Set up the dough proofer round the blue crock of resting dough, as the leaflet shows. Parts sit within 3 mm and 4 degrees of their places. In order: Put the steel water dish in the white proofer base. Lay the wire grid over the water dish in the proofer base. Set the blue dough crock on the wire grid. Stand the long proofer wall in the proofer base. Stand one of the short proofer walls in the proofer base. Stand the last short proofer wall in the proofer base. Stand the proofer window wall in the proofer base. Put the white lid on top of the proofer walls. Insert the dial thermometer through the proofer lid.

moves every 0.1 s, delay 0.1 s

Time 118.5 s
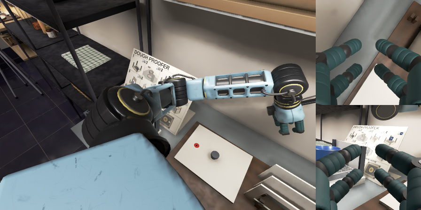C548 R509620275491471595599487505016t518484631i519516631m481516631r481484631e518612150 L614605315551586493485500401016t519516631i519484631m481484631r481516631e515582335 E569549

L510512443500524501500
L511512442500525500500
L510512442500525500500e524505476
L510512445500523500500
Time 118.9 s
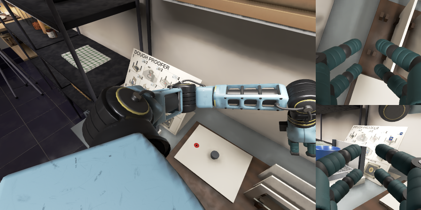C548 R509620275491471595599487505016t518484631i519516631m481516631r481484631e518612150 L618610295545586478456500410016t519516631i519484631m481484631r481516631e524583327 E569549

L508513450500521500500
L506517464500515500500
L503521478500509500500
L501517490500504500500
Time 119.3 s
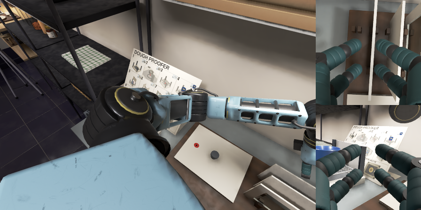C548 R509620275491471595599487505016t518484631i519516631m481516631r481484631e518612150 L621615280539587469437500423016t519516631i519484631m481484631r481516631e529584321 E569549

L499510496500502500500
L499502499
hold
hold
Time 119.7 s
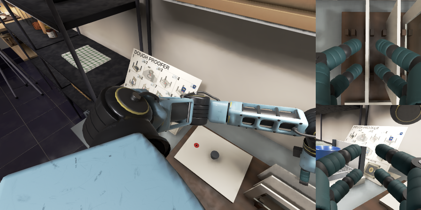C548 R509620275491471595599487505016t518484631i519516631m481516631r481484631e518612150 L621618278538587468435500424016t519516631i519484631m481484631r481516631e530585320 E569549

hold
hold
L499500500
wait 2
L500506500
L500513500
L500518500
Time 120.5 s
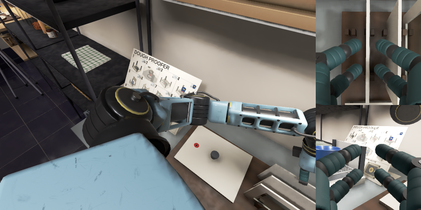C548 R509620275491471595599487505016t518484631i519516631m481516631r481484631e518612150 L621620278538587468435500424016t519516631i519484631m481484631r481516631e529585320 E569549

L499519500
L499517499
L499515499
L499512499
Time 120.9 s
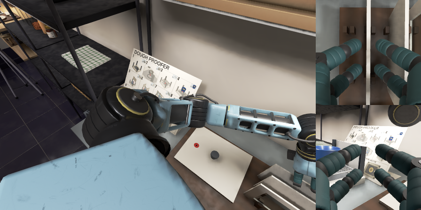C548 R509620275491471595599487505016t518484631i519516631m481516631r481484631e518612150 L622626278537587468435500424016t519516631i519484631m481484631r481516631e529587320 E569549

L499510500
hold
hold
hold
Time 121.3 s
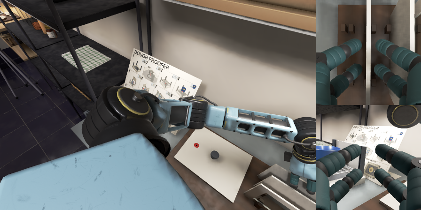C548 R509620275491471595599487505016t518484631i519516631m481516631r481484631e518612150 L622629278538587468435500424016t519516631i519484631m481484631r481516631e528588319 E569549

hold
Lt500495500i500505500m500505500r500495500
hold
Lt500495500i500505500m500505500r500495500
Lt500495500i500505500m500505500r500495500
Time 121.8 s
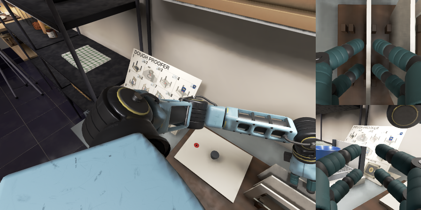C548 R509620275491471595599487505016t518484631i519516631m481516631r481484631e518612150 L622629278538587468435500424008t519512631i519488631m481488631r481512631e528588319 E569549

Lt500495500i500505500m500505500r500495500
Lt500495500i500505500m500505500r500495500
Lt500497499i500505498m500505498r500495498
Lt500491495i500516492m500515492r500485492
Lt500484491i500526485m500525485r500475485
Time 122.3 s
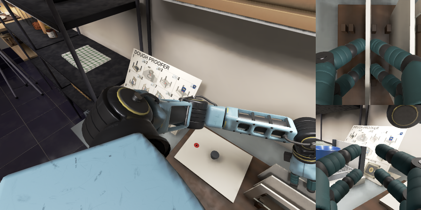C548 R509620275491471595599487505016t518484631i519516631m481516631r481484631e518612150 L622629278538587468435500424001t519508631i519491632m481491632r481509632e528588319 E569549

Lt500482490i500528483m500527483r500473483
L499497499
L499489499t500484491i500527483
L499478499
L499471499
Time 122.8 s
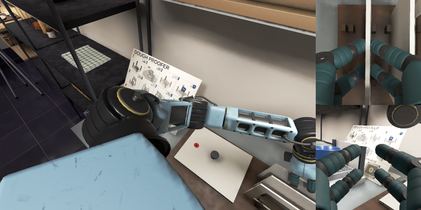C548 R509620275491471595599487505016t518484631i519516631m481516631r481484631e518612150 L621628278538587468435500424000t519507630i519492631m481493631r481508631e528588319 E569549

L499467499e505492502
L500464500
L500460501
L500453500
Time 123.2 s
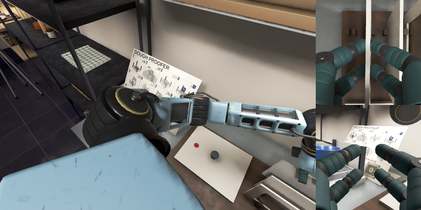C548 R509620275491471595599487505016t518484631i519516631m481516631r481484631e518612150 L622617278538587468435500424000t519507630i519492631m481493631r481508631e530584321 E569549

L498448498
L492446490
L484449481
L473459470e504495499
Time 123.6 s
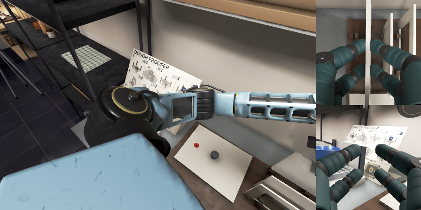C548 R509620275491471595599487505016t518484631i519516631m481516631r481484631e518612150 L621600277538587468435500424000t519507630i519492631m481493631r481508631e533578322 E569549

L465470460
L460479454
L459483452
L461485455
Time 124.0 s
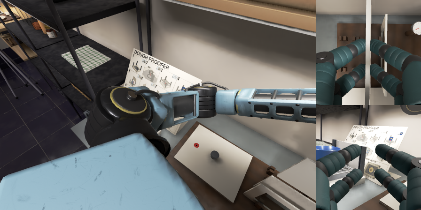C548 R509620275491471595599487505016t518484631i519516631m481516631r481484631e518612150 L610589264538587468435501424000t519507630i519492631m481493631r481508631e534578321 E569549

L464485459e507503488
L469485465
L475486471
L483489481
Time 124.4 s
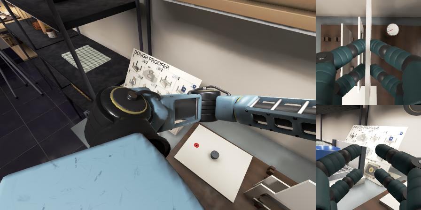C548 R509620275491471595599487505016t518484631i519516631m481516631r481484631e518612150 L598584251538587468435501424000t519507630i519492631m481493631r481508631e537578317 E569549

hold
L496497497500500500500
hold
hold
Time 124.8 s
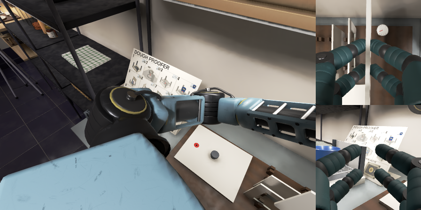C548 R509620275491471595599487505016t518484631i519516631m481516631r481484631e518612150 L595582248538587468435500424000t519507630i519492631m481493631r481508631e537578316 E569549

hold
B499501503
B495505511
B489510523
B483515535
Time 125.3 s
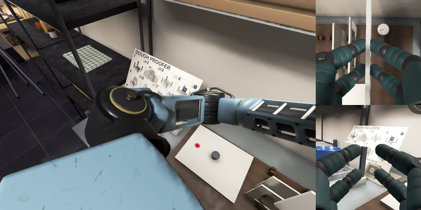C548 R509620275491471595599487505016t518484631i519516631m481516631r481484631e517612151 L595583248538587468435500424000t519507630i519492631m481493631r481508631e536578317 E569549

B478519545
B473522555
B468525563
B465528569
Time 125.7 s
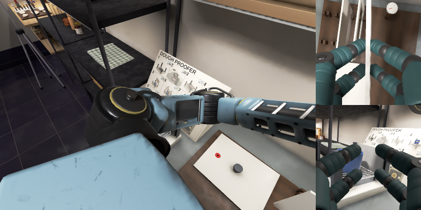C548 R509620275491471595599487505016t518484631i519516631m481516631r481484631e517612150 L595582248538587468435500424000t519507630i519492631m481493631r481508631e537578316 E569549

B464530574
B462530577
L499500500 B462530577
B462530575
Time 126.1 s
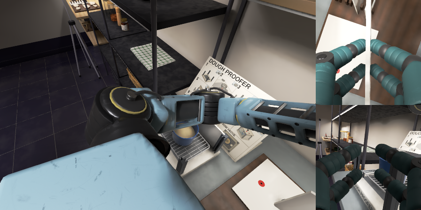C548 R509620275491471595599487505016t518484631i519516631m481516631r481484631e517612150 L595582248538587468435500424000t519507630i519492631m481493631r481508631e537578316 E569549

B464529572
B467527567
B471524560
B475521551
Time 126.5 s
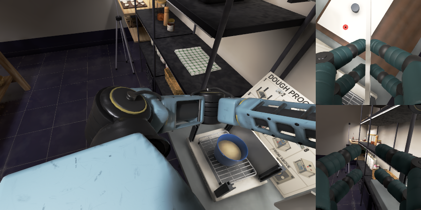C549 R509620275491471595599487505016t518484631i519516631m481516631r481484631e518612151 L596582248538587468435500424000t519507630i519492631m481493631r481508631e534578317 E569549

B480517541
B485512530
B491508519
hold
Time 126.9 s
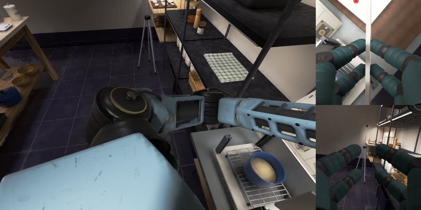C549 R510620275491471595599487505016t518484631i519516631m481516631r481484631e519612149 L596582248538587468435500424000t519507630i519492631m481493631r481508631e539578315 E569549

hold
hold
hold
hold
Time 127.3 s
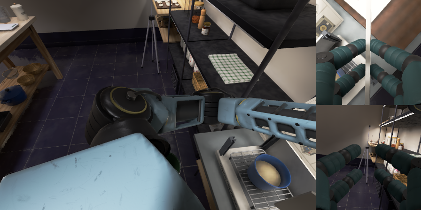C548 R509620275491471595599487505016t518484631i519516631m481516631r481484631e518612150 L596583248538587468435500424000t519507630i519492631m481493631r481508631e537578316 E569549

hold
hold
hold
hold
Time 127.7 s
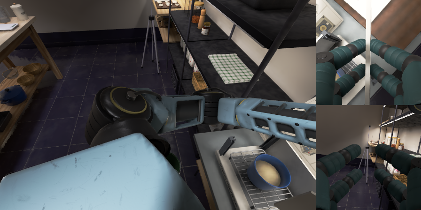C548 R509620275491471595599487505016t518484631i519516631m481516631r481484631e518612150 L596582248538587468435500424000t519507630i519492631m481493631r481508631e538578316 E569549

E498500
E486501
E463501
E434502
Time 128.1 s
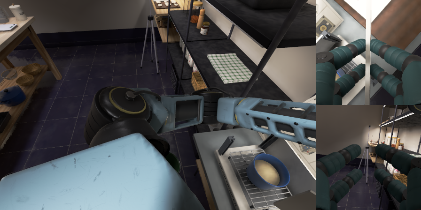C548 R508620275490471595599487507016t518484631i519516631m481516631r481484631e519612150 L595583249538587468436500423000t519507630i519492631m481493631r481508631e536578317 E568549

E404503
E378504
E357504
E343504
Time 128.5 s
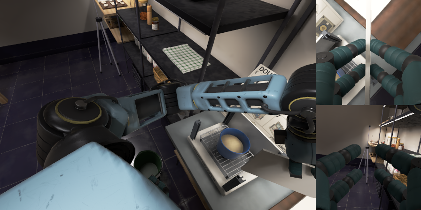C549 R487619274451471582587487548016t518484631i519516631m481516631r481484631e550612165 L577582287548587488474500403000t519507630i519492631m481493631r481508631e495578323 E543549

E336505
E336505
E343505
E358504
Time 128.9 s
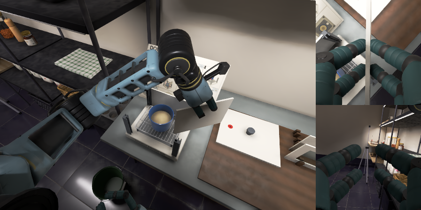C550 R461619253409471531535487593016t518484631i519516631m481516631r481484631e579611211 L521582321545587522543500410000t519507630i519492631m481493631r481508631e434577296 E503551

E379503
E406502
E436502
hold
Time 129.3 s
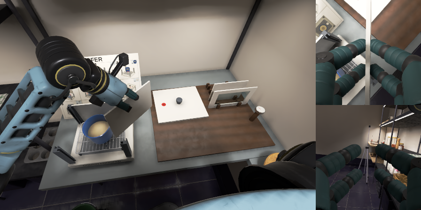C551 R453618232405471486489487599016t518484631i519516631m481516631r481484631e578611248 L476581319530587540580500440000t519507630i519492631m481493631r481508631e411577257 E475551

Lt500485492i500527482
hold
hold
hold
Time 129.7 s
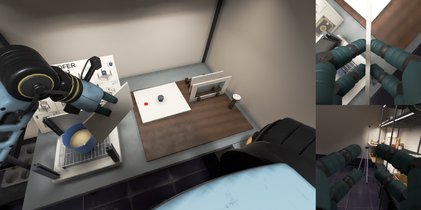C551 R453618226408471475477487597016t518484631i519516631m481516631r481484631e575611257 L465581316525587543586500449000t519507630i519492631m481493631r481508631e408577246 E469552

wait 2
L486500496500495500500
L470501493500489500500
L453502489500483500500
L442503487500480500500
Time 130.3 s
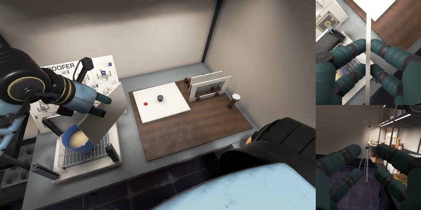C551 R453618226408471474477487597016t518484631i519516631m481516631r481484631e575611257 L456582314521587545591500459000t519507630i519493631m481493631r481508631e404577241 E468552

L436503486500478500500e477504466
L433503486500477500500e479504464
L433503486500476501500
L433504486500475501500
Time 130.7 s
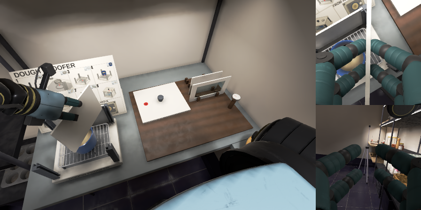C551 R453618226408471474477487597016t518484631i519516631m481516631r481484631e575611257 L437583311511587549598499480000t519507630i519493631m481493631r481508631e398578233 E468552

L433504486500475501500
L433505487500476501500
L437506488499477501500
L443506489500479501500e492499476
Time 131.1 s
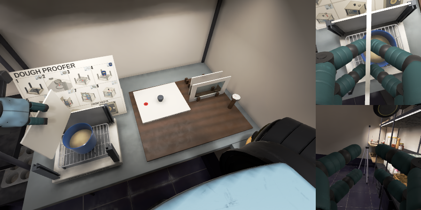C551 R453619226408471474477487597016t518484631i519516631m481516631r481484631e575611257 L414585306496586550600500508000t519507630i519493631m481493631r481508631e392578220 E468552

L454506490500483500500
L464505492500487501500
L479503495500492501500
L490501497
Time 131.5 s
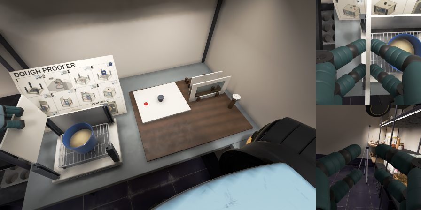C551 R453618226408471474477487597016t518484631i519516631m481516631r481484631e575611257 L397587303486587548596500528000t519507630i519493631m481493631r481508631e389577212 E468552

hold
hold
L502499500
hold
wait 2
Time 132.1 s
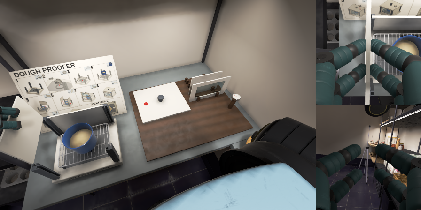C551 R453618226408471474477487597016t518484631i519516631m481516631r481484631e575611257 L396587303485587548596500529000t519507630i519493631m481493631r481508631e389577212 E468552

L503499500
hold
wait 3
L502502499499499501500
L502505499498499502500
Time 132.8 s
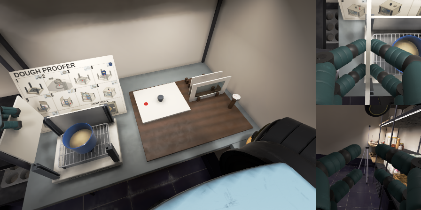C551 R453618226408471474477487597016t518484631i519516631m481516631r481484631e575611257 L397587303485587548596500529000t519507630i519493631m481493631r481508631e389577212 E468552

L501509499
L501511500499499502500
L501512499
L502511499
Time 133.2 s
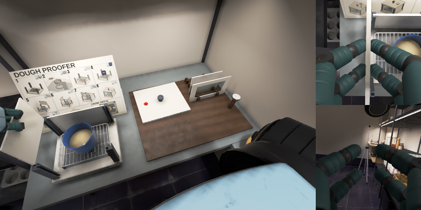C551 R453618226408471474477487597016t518484631i519516631m481516631r481484631e575611257 L396591303483587546595503530000t519507630i519493631m481493631r481508631e390578212 E468552

L502508499
hold
hold
hold
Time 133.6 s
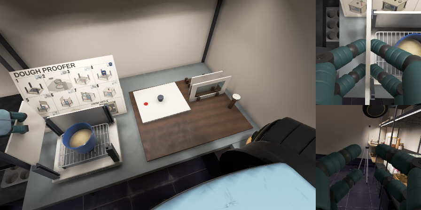C551 R453618226408471474477487597016t518484631i519516631m481516631r481484631e575611257 L397593303482587546595503530000t519507630i519493631m481493631r481508631e390578211 E468552

hold
L501506499
L501514499
L501522499
L501527499
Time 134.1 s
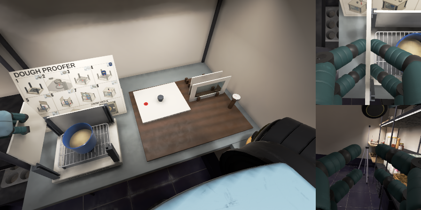C551 R453618226408471474477487597016t518484631i519516631m481516631r481484631e575611257 L396596303482587546595503530000t519507630i519493631m481493631r481508631e390580210 E468552

L501531500
L501534500
L502535499
L502534499e507512490
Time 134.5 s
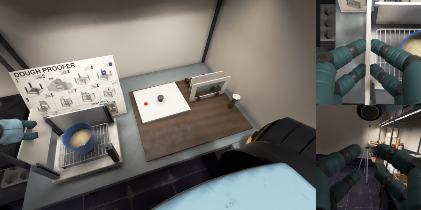C551 R453618226408471474477487597016t518484631i519516631m481516631r481484631e575611257 L396606303482587546595503531000t519507630i519493631m481493631r481508631e391582207 E468552

L502530499i500526483m500527482
L501526499
L501522499
L502519499
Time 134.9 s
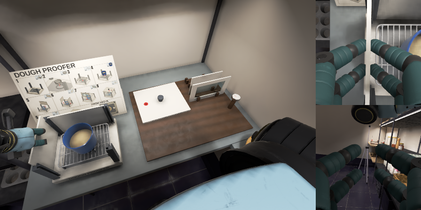C551 R453619226408471474477487597016t518484631i519516631m481516631r481484631e575611257 L396618303482587546595503531000t519507630i519493631m481493631r481508631e393586204 E468552

L502514499
L502510499
L502506499
hold
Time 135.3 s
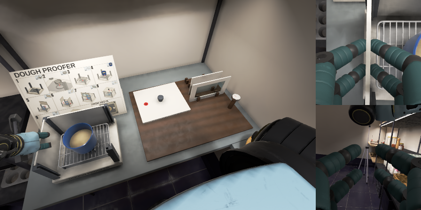C551 R453619226408471474477487597016t518484631i519516631m481516631r481484631e575611257 L396623303482587546595503530000t519507630i519493631m481493631r481508631e394587203 E468552

L501500500
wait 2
Lt500488495i500520489m500521488r500479489
Lt500496499i500507497m500507497r500493497
Lt500501500i500499500m500499500r500501500
Lt500503500i500497500m500497500r500503500
Lt500505500i500496500m500496500r500505500
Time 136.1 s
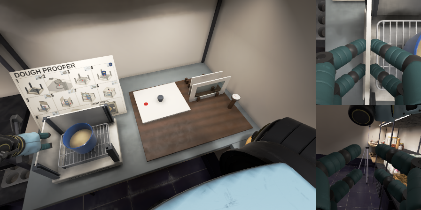C551 R453619226408471474477487597016t518484631i519516631m481516631r481484631e575611257 L396623303482587546595503530001t519508631i519491631m481491631r481509631e394587204 E468552

Lt500507500i500493500m500493500r500507500
Li500495500
Lt500503500m500496500r500503500
L501497499m500499500
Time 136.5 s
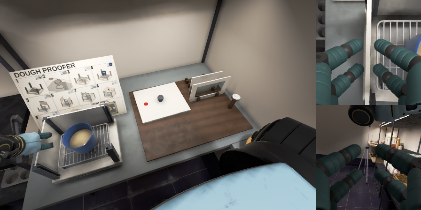C551 R453619226408471474477487597016t518484631i519516631m481516631r481484631e575611257 L396624303482587546595503531015t519516631i519485631m481484631r481516631e394587203 E468552

L501489499
L501479499
L502472500
L502471500
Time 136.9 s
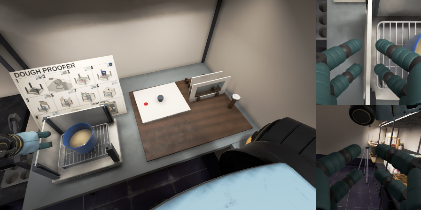C551 R453619226408471474477487597016t518484631i519516631m481516631r481484631e575611257 L396619303482587546595503531015t519516631i519484631m481484631r481516631e393586204 E468552

L502479500
hold
hold
L501498499
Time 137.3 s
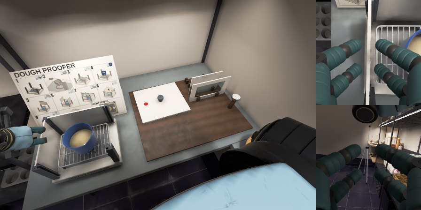C551 R453619226408471474477487597016t518484631i519516631m481516631r481484631e575611257 L396613303482587546595503531015t519516631i519484631m481484631r481516631e392584205 E468552

hold
hold
hold
L495493491500504500500
L488488481500508500500
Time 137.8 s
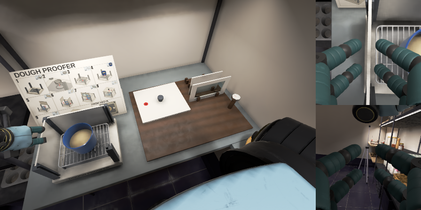C551 R453619226408471474477487597016t518484631i519516631m481516631r481484631e575611257 L396612303483587546595503530015t519516631i519484631m481484631r481516631e392584204 E468552

L479492468500514500500
L472501458500518499500e490474446
L469516454500520499500
L469527454500520500500
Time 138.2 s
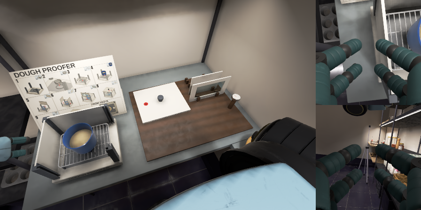C551 R453618226408471474477487596016t518484631i519516631m481516631r481484631e575611257 L388612291492587548599502511016t519516631i519484631m481484631r481516631e389575188 E468552

L471536457500519500500
L472541460500517500500
L474543463500516500500
L476542465500515501500
